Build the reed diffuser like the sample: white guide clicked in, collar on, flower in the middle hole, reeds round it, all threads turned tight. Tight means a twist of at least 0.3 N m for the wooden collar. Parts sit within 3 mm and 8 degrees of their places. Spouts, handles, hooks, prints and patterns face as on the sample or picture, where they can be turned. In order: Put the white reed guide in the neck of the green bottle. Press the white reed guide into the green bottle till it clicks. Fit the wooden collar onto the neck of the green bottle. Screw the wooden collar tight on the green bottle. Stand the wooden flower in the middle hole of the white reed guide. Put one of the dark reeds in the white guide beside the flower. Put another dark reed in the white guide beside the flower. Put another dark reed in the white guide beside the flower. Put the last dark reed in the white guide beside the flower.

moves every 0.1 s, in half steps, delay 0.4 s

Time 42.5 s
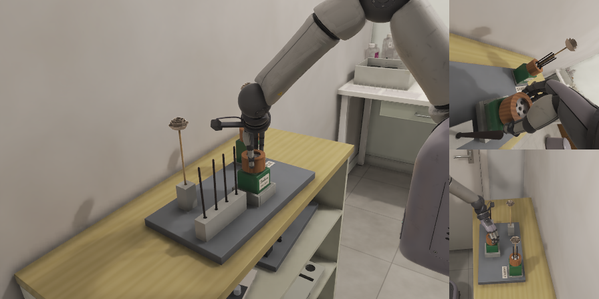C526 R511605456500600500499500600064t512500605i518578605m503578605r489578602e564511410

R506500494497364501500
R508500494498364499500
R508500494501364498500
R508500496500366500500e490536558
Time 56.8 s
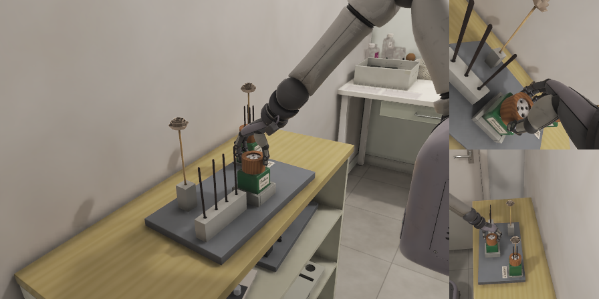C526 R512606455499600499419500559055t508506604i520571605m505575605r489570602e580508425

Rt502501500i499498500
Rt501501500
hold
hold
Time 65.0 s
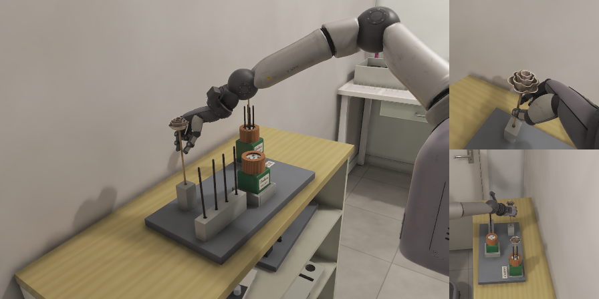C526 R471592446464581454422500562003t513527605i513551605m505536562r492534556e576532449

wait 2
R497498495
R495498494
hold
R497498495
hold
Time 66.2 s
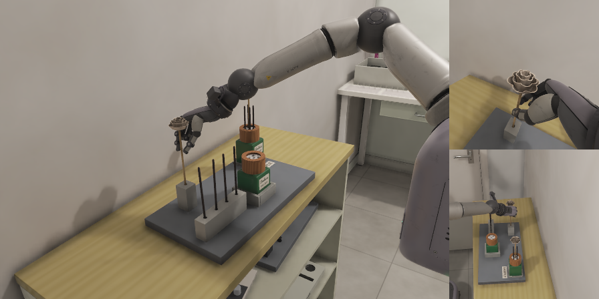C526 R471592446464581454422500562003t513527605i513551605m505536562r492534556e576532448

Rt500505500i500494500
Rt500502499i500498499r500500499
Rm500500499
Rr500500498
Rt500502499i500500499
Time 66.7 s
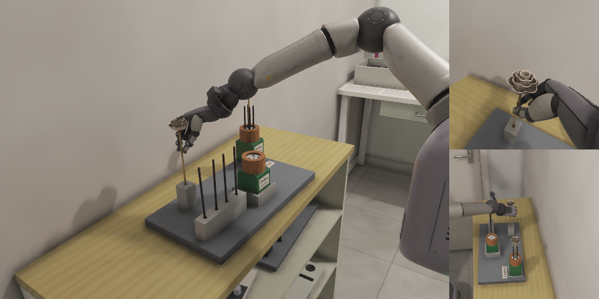C526 R471592446464581454422500562000t513532605i514546606m505536562r492534556e576532448

Ri500501499m500500499
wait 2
R499480496
R499460496
R499434496
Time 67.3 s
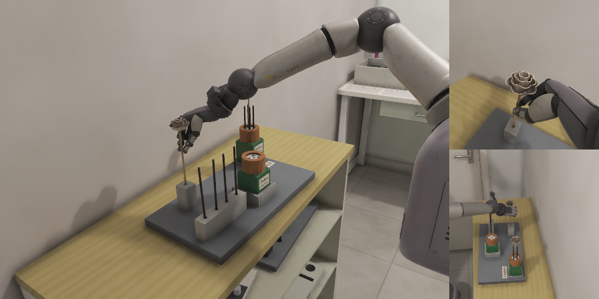C526 R471592446464581454422500562000t512530605i514544606m505536561r492534554e576532448

R502420494
R502410494
R508410496
R532420504e544476501
R565432514499500502500e573476508
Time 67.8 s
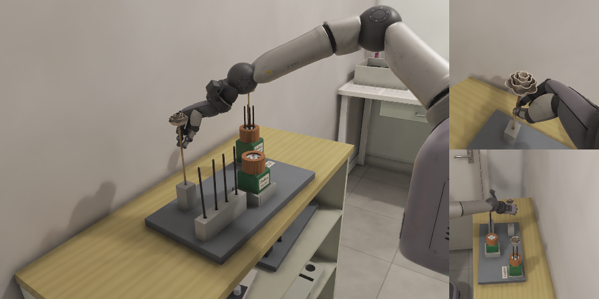C526 R471587446464581454422500562000t512530605i514544606m505536561r492534554e577531448

R597442524
R617450529497500501500
R626454532
R628458532
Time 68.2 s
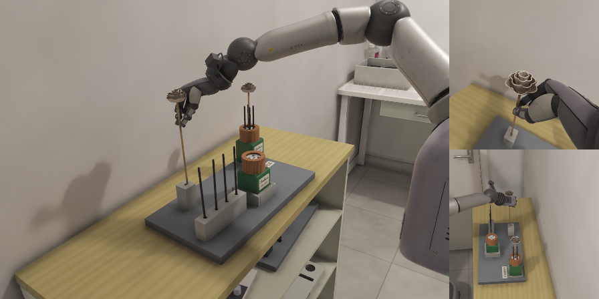C526 R472574446464581454422500562000t512530605i514544606m505536561r492534554e581528448

R626466532497498501500
R621476530e618540510
R596490522e592538506
R567502513
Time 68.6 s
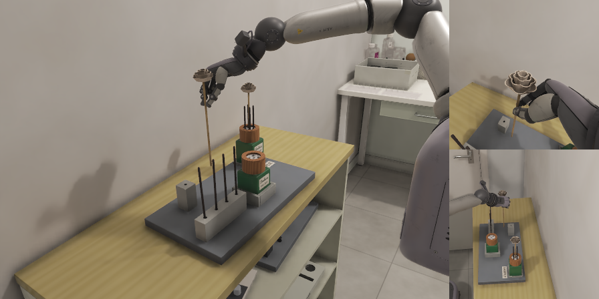C526 R489565451463580454422500563000t512530605i514544606m505536561r492534554e598526451

R536508505
hold
hold
hold
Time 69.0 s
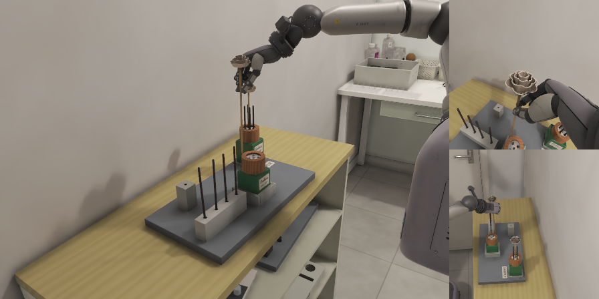C526 R508560456462579453422500562000t512530605i514544606m505536561r492534554e618532453

hold
hold
hold
hold
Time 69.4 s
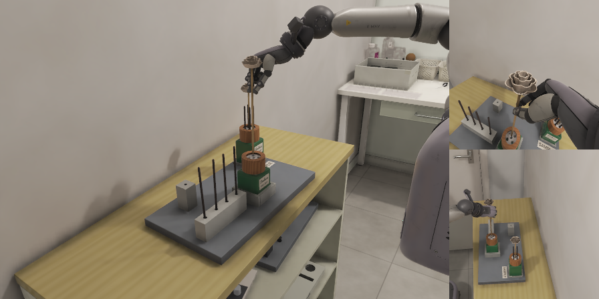C526 R513562457462580452422500562000t512530605i514544606m505536561r492534554e622534454

hold
R498504499498500499500
R500508500
R499508502497500501500
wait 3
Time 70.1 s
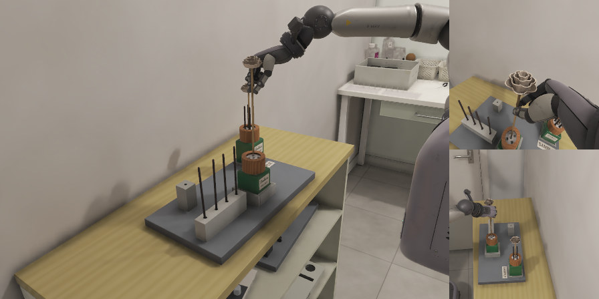C526 R513562457463580452422500562000t512530605i514544606m505536561r492534554e622534454

hold
R499504496
R499510496
R499514496
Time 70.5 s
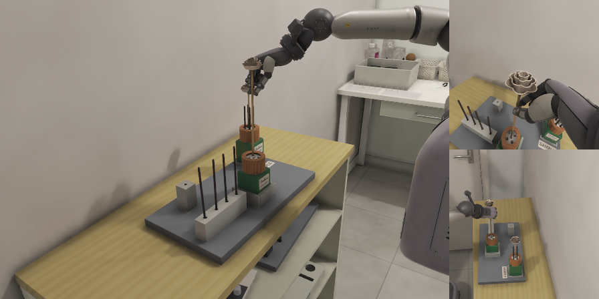C526 R513563457462579451422501562000t512530605i514544606m505536561r492534554e622535454

R499516497
hold
hold
hold
hold
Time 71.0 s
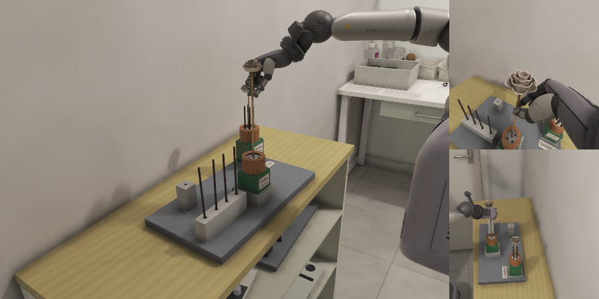C526 R513564457462579451422501562000t512530605i514544606m505536561r492534554e622536454

R501516496500504500500
R501532496500508500500
R501548496501510498500
R499556496500512500500
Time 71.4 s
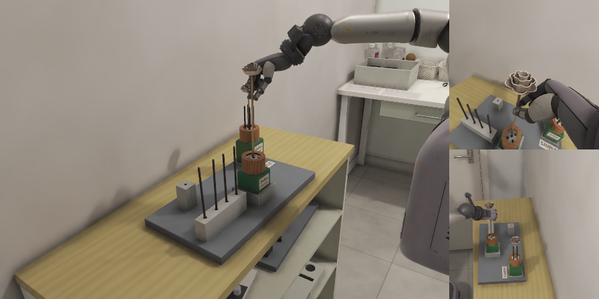C526 R513566457462579451422501562000t512530605i514544606m505536561r492534554e622536454

R499562496501514498500
R499566496501514498500
R501566498502514501500
R501564498502514501500e488480492
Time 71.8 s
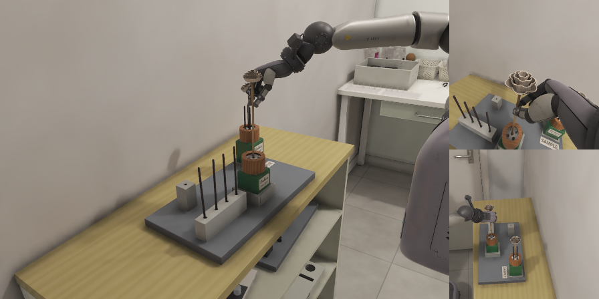C526 R513571457461579453424501565000t512530605i514544606m505536561r492534554e623536454

R501560496500512500500
R502550494500510500500
R501534496
R499518496500504500500
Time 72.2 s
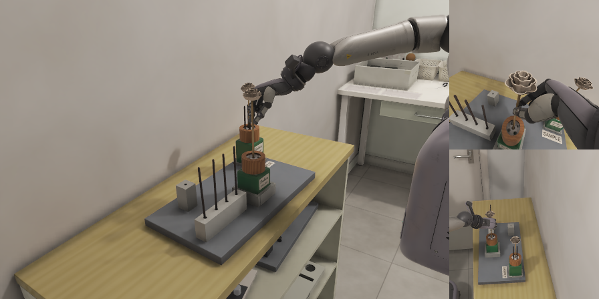C526 R513581457457579456429501571000t512530605i514544606m505536561r492534554e622536454

hold
hold
hold
hold
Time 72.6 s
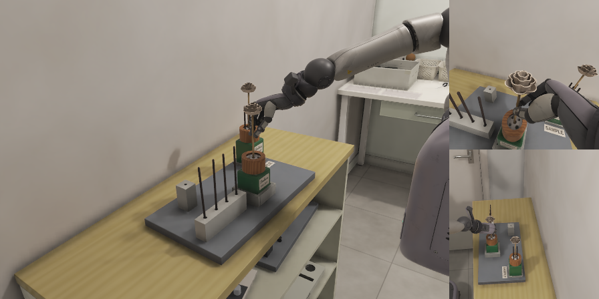C526 R513589457455579459433501574000t512530605i514544606m505536561r492534554e620533453

Rt501501500
Rt499500500i500501500
Rt500498500i500502501
Rt500497500i500504501
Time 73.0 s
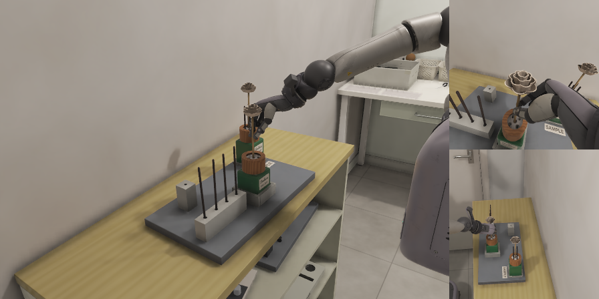C526 R513590457455579459434501575000t512530605i514544606m505536561r492534554e620532453

Rt500496500i499505501
Ri499507500
Rt500500499m500500501r500500501
Ri500503499
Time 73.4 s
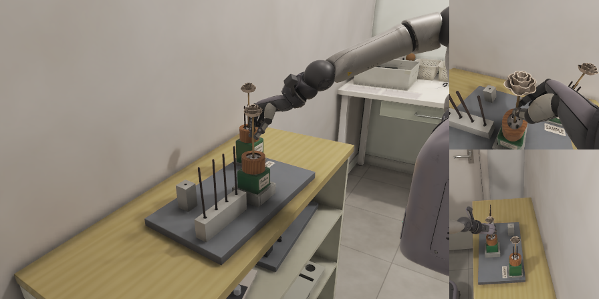C526 R513590457455579459434501575000t512528605i514545606m505536561r492534554e620532453

Rt501502500
Rm500500501r500500501
hold
hold
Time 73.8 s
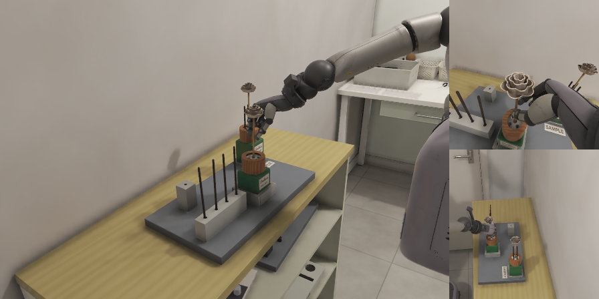C526 R513590457455579459434501575005t512526604i513551606m505536562r492534555e620532453

hold
hold
R498500499
hold
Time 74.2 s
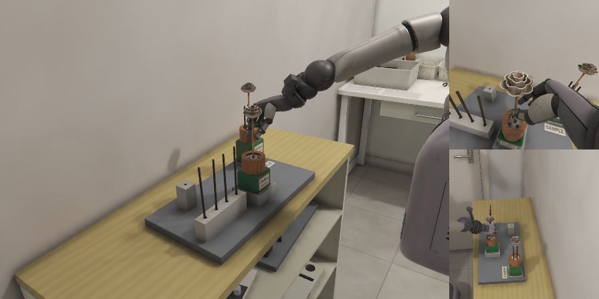C526 R513590457455579459434501575004t513527605i513551605m505536562r492534555e620532453

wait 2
R512500510
R522500515501502498500
R529498513501510498500e535520501
R530498499501518496500e536518499
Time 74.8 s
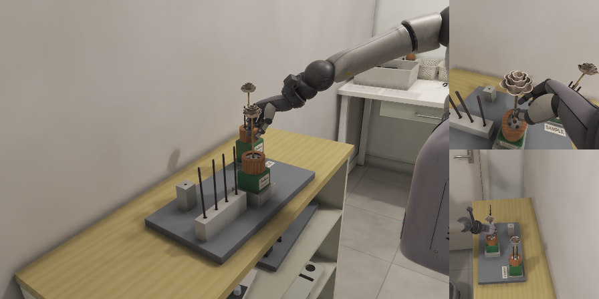C526 R513590457455579459434501575004t513527605i513551605m505536562r492534556e619532453

R524500478502530494500e527522502
R516500461502540494500e515522507
R507500458504548495500e491512510
R500502460504552495500e467488506
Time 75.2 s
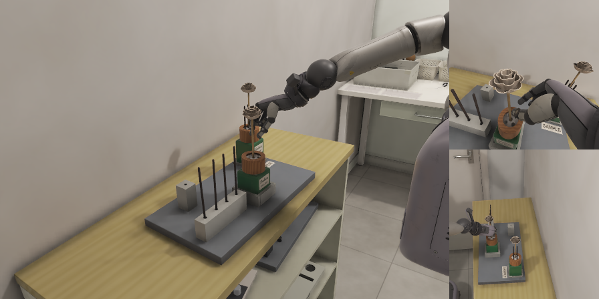C526 R515590459454579460435501576004t513527605i513551605m505536562r492534556e623534453

R494504465504552495500
R488506465504552495500
R486506466504552495500
R482508465502552492500
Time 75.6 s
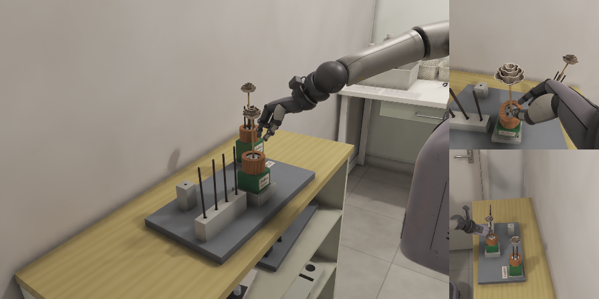C526 R519590455451581469450503587004t513527605i513551605m505536562r492534556e625537454

R476510463502552492500
R469514459502552492500
R455518450502550492500e356454444
R444522445502548494500
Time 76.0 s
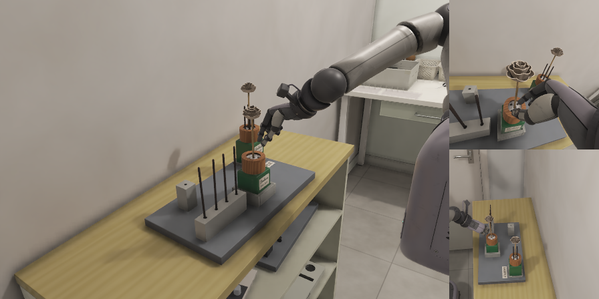C526 R517591450447584488480502598004t513527605i513551605m505536562r492534556e611528452

R442528450501536496500
R451534463501526496500
R464538480501514498500
R477538493
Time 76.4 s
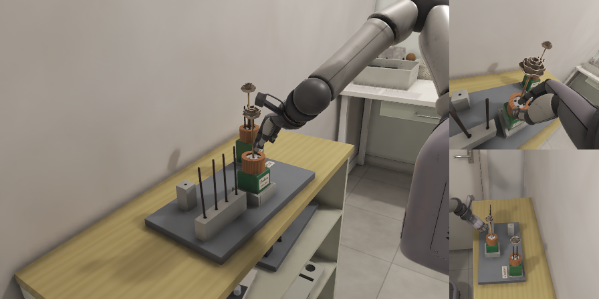C526 R512594444449586504509501600004t513527605i513551605m505536562r492534556e589520444

R486528498
hold
hold
hold
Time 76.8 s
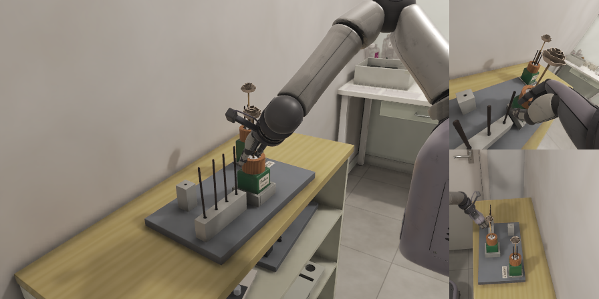C526 R505599439452587511523500597004t513527605i513551605m505536562r492534556e576521440

hold
hold
hold
hold
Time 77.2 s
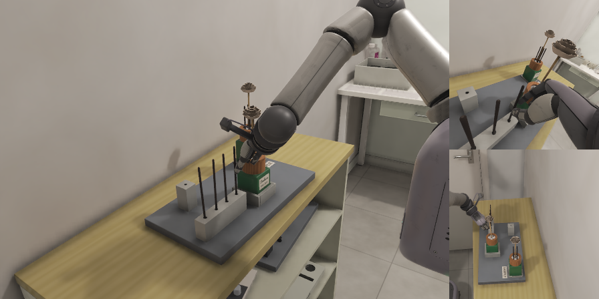C526 R503602439452587512524500597004t513527605i513551605m505536562r492534556e573523439

R494498500
R489496501
hold
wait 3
Rt500505500i500496500
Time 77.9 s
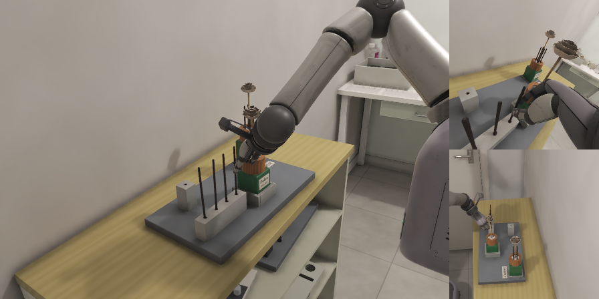C526 R502602439452587512523500597004t513527605i513551605m505536562r492534556e572523439

Rt500506500i500495500
Rt500506500i500495500
Rt500506500i501494500
Rt500502499i500498499
Rm500500499r500500499
hold
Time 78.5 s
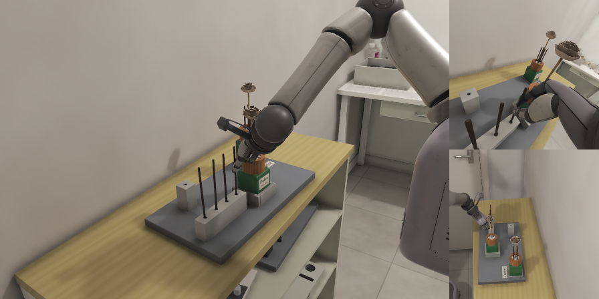C526 R502602439452587511523500597000t513531605i513548606m505536562r492534556e572523439

hold
Rm500500499r500500499
hold
hold
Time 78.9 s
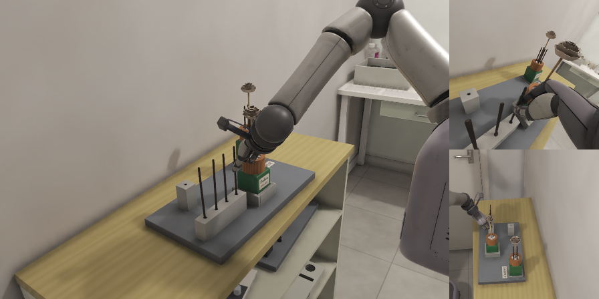C526 R502602439452587512523500597000t513532605i513547606m505536562r492534555e572523439

R499482497
R499464497
R498442499
R501428498
R505418497500498500500
R515416492499496502500
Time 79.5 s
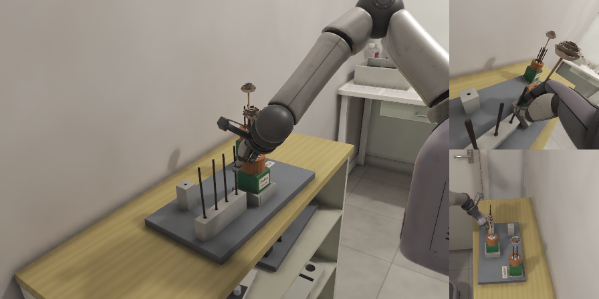C526 R502601439452587511523500597000t513532604i513547605m505537561r492534554e573522439

R541422484500488506500
R568430477501480511500
R593436492500474513500
R603442514500470513500e669536557
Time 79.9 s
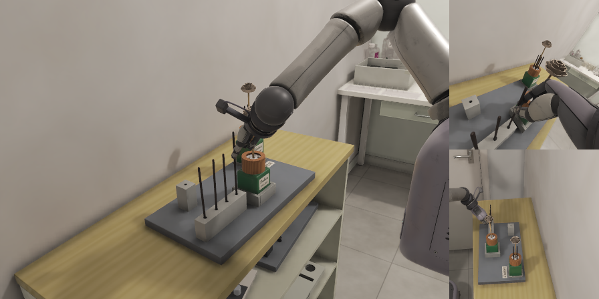C526 R502591439452587511523500597000t513532604i513547605m505537561r492534554e577519438

R599448544500470513500e678590581
R585458569500470513500e670640587
R555470591500472515500e641656572
R525486600500474513500
